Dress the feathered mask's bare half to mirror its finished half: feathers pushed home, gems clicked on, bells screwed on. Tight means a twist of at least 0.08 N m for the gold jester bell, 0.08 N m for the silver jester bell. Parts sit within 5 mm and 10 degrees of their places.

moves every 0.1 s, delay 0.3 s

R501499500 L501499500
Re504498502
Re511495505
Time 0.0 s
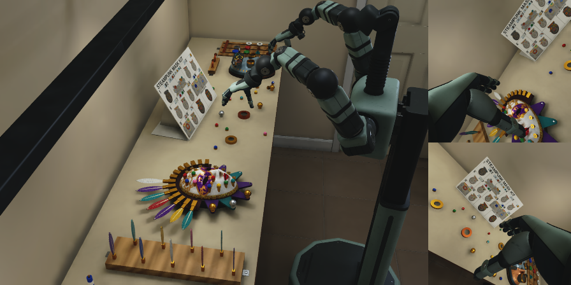C536 R568723722501600499406501535080t513490603i518589604m503590605r489590602e621659657 L518722616501600499594499466081t513510603i518411604m503411605r489410602e577664550

Re516493506
Re515493507
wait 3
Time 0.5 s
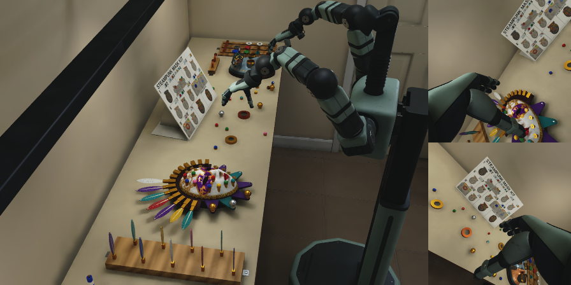C536 R568723722501600499406501535080t513490603i518589604m503590605r489590602e625657659 L518722616501600499594499466081t513510603i518411604m503411605r489410602e577664550

L501500499
hold
hold
B503504503
B509512508
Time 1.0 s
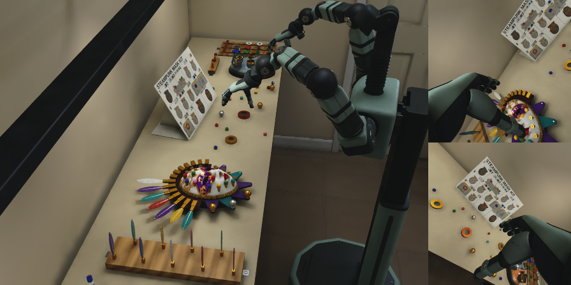C536 R568723722501600499406501535080t513490603i518589604m503590605r489590602e627656660 L518722616501600499594499466081t513510603i518411604m503411605r489410602e576664550

B516521514
B523530520
B528537525
B533543529
B536548533
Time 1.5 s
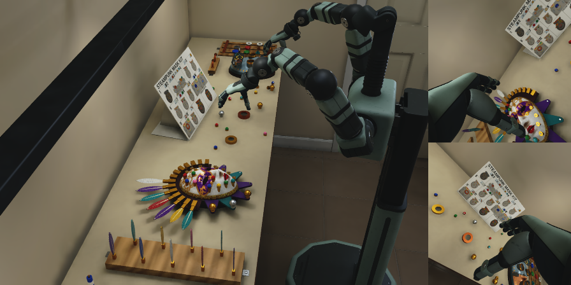C536 R560723716500600499405501532080t513490603i518589604m503590605r489590602e621656656 L513722609500600499595499468081t513510603i518411604m503411605r489410602e573664545

B538552535
R503499499 B539555537
B540555537
B540554537
B538552535
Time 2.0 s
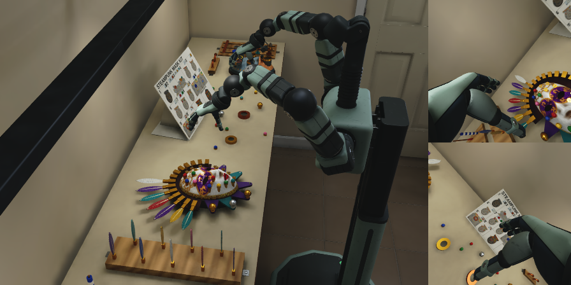C536 R521723686501600499402501521080t513490603i518589604m503590605r489590602e592656636 L487722574501600499598499480081t513510603i518411604m503411605r489410602e556664520

B536548533
B532543529
B528537525
B522529520
B516521515
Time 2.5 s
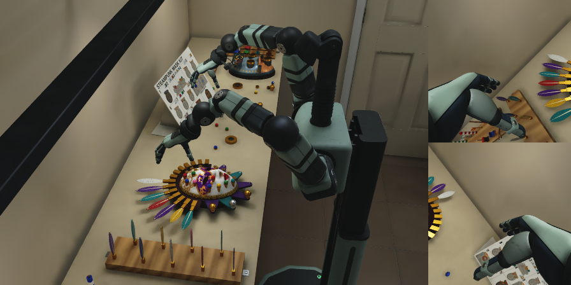C536 R484723648501600500400501508080t513490603i518589604m503590605r489590602e560656607 L464723532501600500600499493081t513510603i518411604m503411605r489410602e540664488

B509512509
hold
hold
hold
hold
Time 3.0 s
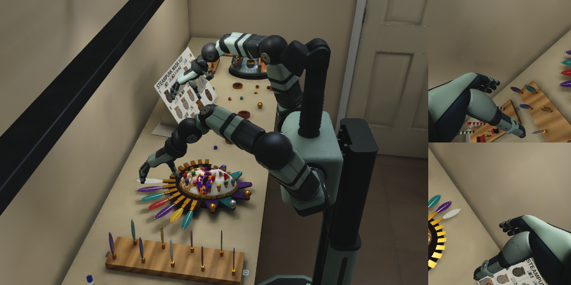C536 R469723629501600500400501502080t513490603i518589604m503590605r489590602e546656591 L456723513501600500600499498081t513510603i518411604m503411605r489410602e534664471

hold
hold
hold
hold
hold
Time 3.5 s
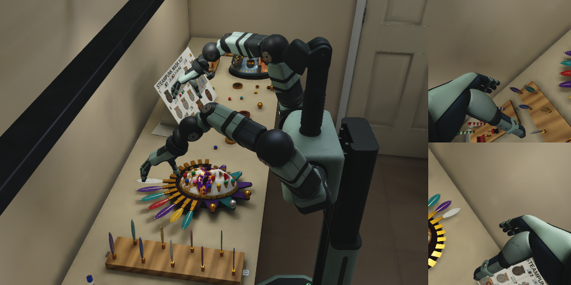C536 R470723631501600500400501502080t513490603i518589604m503590605r489590602e546656592 L457722514501600500600499498081t513510603i518411604m503411605r489410602e534664471

hold
hold
Rr500497501
Ri501500500m501500500r500480499
Ri502500500r501451484
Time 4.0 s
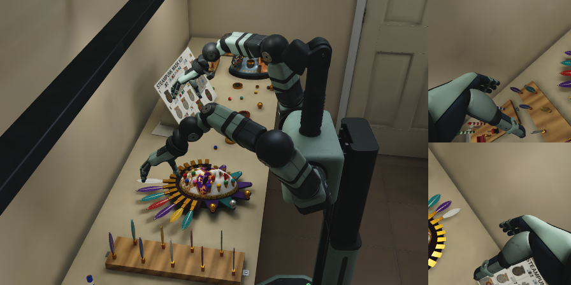C536 R470723631501600500400501502080t513490603i518589604m503590605r489590602e546656591 L457722514501600500600499498081t513510603i518411604m503411605r489410602e534664471

Rm502500500r502448462
Rr502465457
hold
Rr501499486
Rr500501494
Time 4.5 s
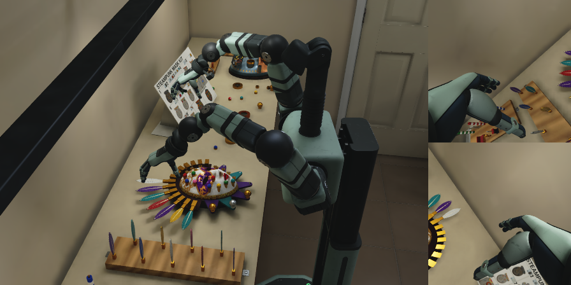C536 R470723630501600500400501502080t513490603i519589604m505590605r491538579e546656591 L457722514501600500600499498081t513510603i518411604m503411605r489410602e534664471

hold
R500501499
R498505496499499500500
R496509491498499500500e497500504
R494514486498498500500e497500506
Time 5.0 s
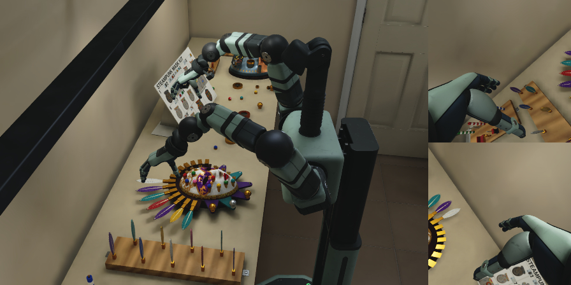C536 R470723630501600500400501502080t513489603i520589604m505590605r491534556e546656591 L457722514501600500600499498081t513510603i518411604m503411605r489410602e534664471

R492518482497498500500e496501506
R491521478496497499500e494501507
R491524472496496499500e494501509
R491527467496496500500e494501509
R493528462496495500500e494502509
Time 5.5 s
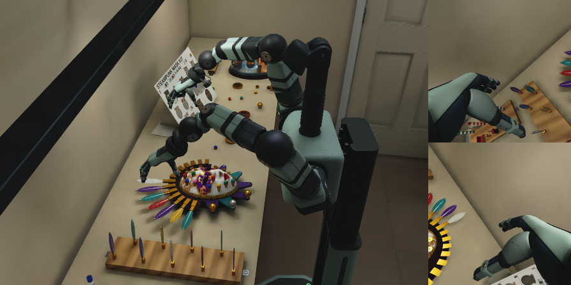C536 R466730623502600496400502499080t513489603i520589604m505590605r491534556e544656593 L457722514501600500600499498081t513510603i518411604m503411605r489410602e534664471

R496527457496494500500e493502510
R499526453496494500500e493501511
R503524449496493501500e493502512
R506521447497492502500e494502512
R510517446498490503500e494503512
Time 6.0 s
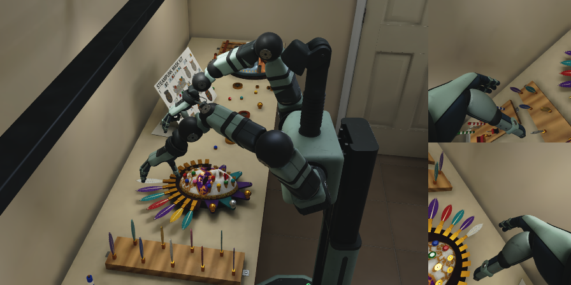C536 R463744603504599489401503489080t513489603i520589604m505590605r491534556e542657598 L457722514501600500600499498081t513510603i518411604m503411605r489410602e534664471

R513512446499489504500e494503511
R516508447501487505500e494503510
R518503449502486507500e494502509
R520499452503485509500e494502509
R520495457505484511500e494503507
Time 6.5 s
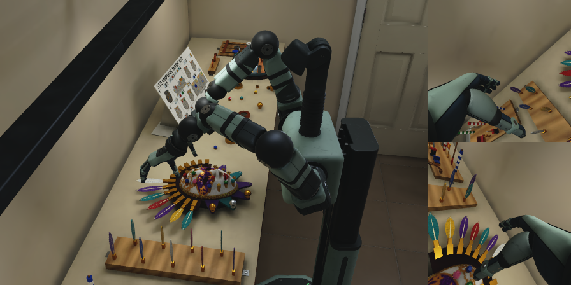C536 R467754575502599486404498472080t513489603i520589604m505590605r491534556e539657604 L457722514501600500600499498081t513510603i518411604m503411605r489410602e534664471

R518494464510482514500e494503504
R515494470516479517500e492504499
R511495476522477520500e491504495
R508493480524476522500e491505492
R507491483524477522500e492504492
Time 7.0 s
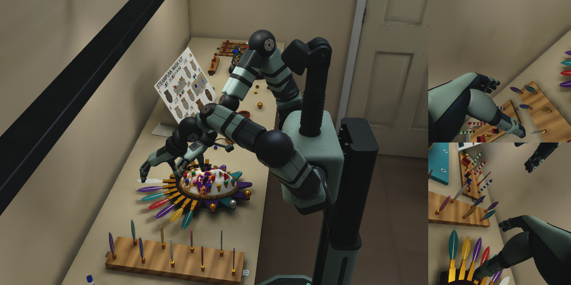C536 R476753553484599496419484443080t513489603i520589604m505590605r491534556e537658607 L457722514501600500600499498081t513510603i518411604m503411605r489410602e534664471

R506489485522480520500e492504492
R506488487519483518500e493503493
R506488489515486515500e494503495
R505489491512489513500e495503496
R504491493509491510500e496502497
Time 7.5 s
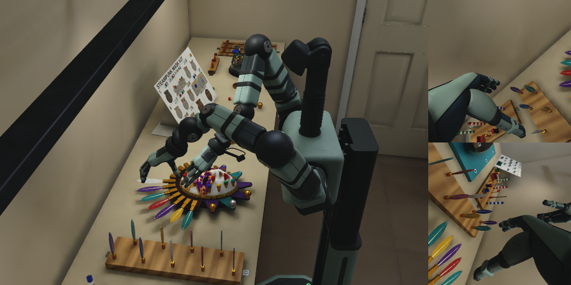C536 R479748544444581519456490411080t513489603i520589604m505590605r491534556e533660603 L457722514501600500600499498081t513510603i518411604m503411605r489410602e534664471

R503494496506494506500e497501498
R502496499503498503500e498501499
hold
hold
hold
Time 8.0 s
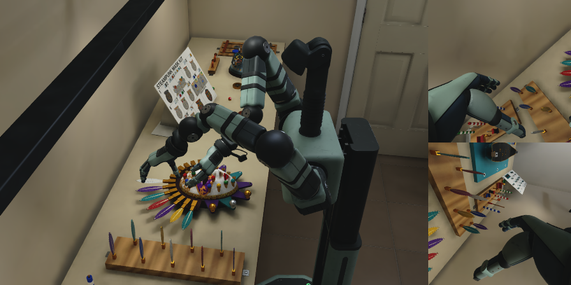C536 R480743540427565521473500404080t513489603i520589604m505590605r491534556e531661601 L457722514501600500600499498081t513510603i518411604m503411605r489410602e534664471

hold
hold
R503499501
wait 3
R501508501t500503501i500494501m500497500 L502508497500501500500t500497501i500503501m500503500r500503500
R501516501500499500500t500506501i500491501m500493500 L503518492500502500500t500494501i500506501m500507500r500507500
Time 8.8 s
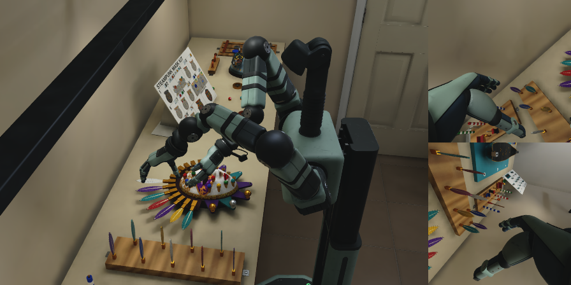C536 R480742540426564521472500404080t513489603i520589604m505590605r491534556e532661601 L457722514501600500600499498081t513510603i518411604m503411605r489410602e534664471

R501518500t500509501i500488501m500490500 L504528486500503500500t500491501i500509501m500510500r500510500
R501515500t500511501i500489500m500489500 L505536482500504500500t500489500i500510500m500511500r500511500
R501508500t500511500i500489500m500489500 L507545478500505501500t500489500i500511500m500511500r500511500
Rt500511500i500491500m500489500 L508549477500506501500t500489500i500511500m500511500r500511500
R502500501t500510500i500496500m500495500 L508549477500506500500t500489500i500511500m500511500r500511500
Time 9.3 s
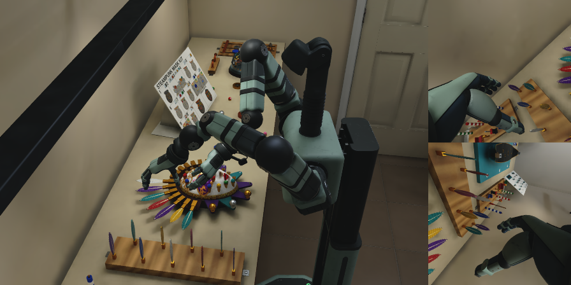C536 R480747540426565520473500404074t513495604i520580605m505583605r491534556e529663598 L458729511501600500600499496075t513505605i518417606m503417605r490416602e533667466

Rt500504500i500497500m500495500 L507546479500505500500t500488500i500511500m500512500r500511500
Rt500499500i500499500m500499500 L505539485500504501500t500498500i500501500m500501500r500506500e494526479
Rt500505500i500496500m500496500r500500499 L503532491500503501500t500489498i500506499m500503499r500505500
Rt500501500i500499500m500499500r500499500 L502525496t500501500i500502500m500502500r500501500
Rt500502500i500499500m500498500 L502518499t500497500i500505500m500505500r500503500
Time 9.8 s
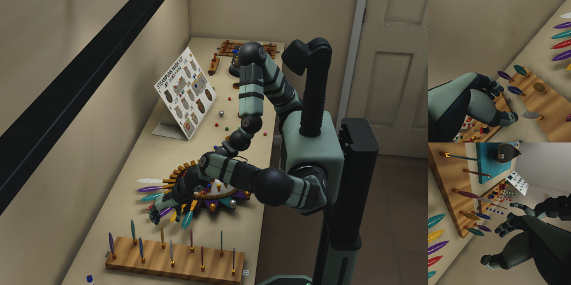C536 R480750540426564520473500404048t513509605i520569605m505571605r491534556e528664596 L461755498500600500599500486042t513488605i518434605m503433605r490433602e532679451

Ri500501500 L502509501t500499500m500504500
Lt501490498i500505499m500501499
Lt500499500i500501500m500501500r500501500
L501499500t500499500i500502500
R501499501 L501500500t500496500i500504500m500503500r500505500
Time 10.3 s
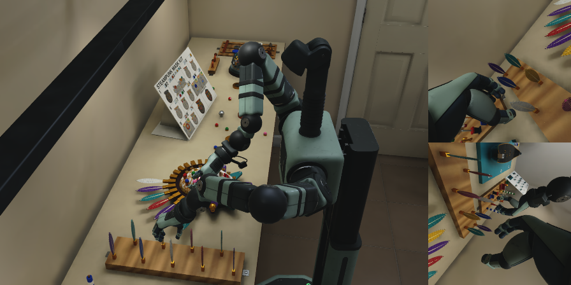C536 R480750540426565520473500404044t513511605i520567606m505568605r491533556e528664597 L462767496500600500599500483033t513484604i518439605m503438605r490438602e529686447

L501507501t500500501i500502500m500502500r500503500
L502514502t500497500i500505500m500504500r500505500
L502518502t499498500i500504500m500504500r500505500
L502519501t500496500m500504500r500505500
R501499501500500501500 L502517501i500505500m500504500r500505500
